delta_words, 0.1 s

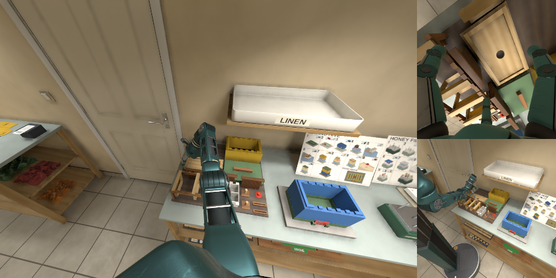R -67 639 523, 3 99 17, 93 -9 35, 148, tips 0 -84 153, 73 42 152, -73 42 152. Base. Head 55 42. Camera 1641, 0 67 74, 100 0 0

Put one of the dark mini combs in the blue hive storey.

R right 1 down 15 away 1 tipaway 0i499499500m500499500
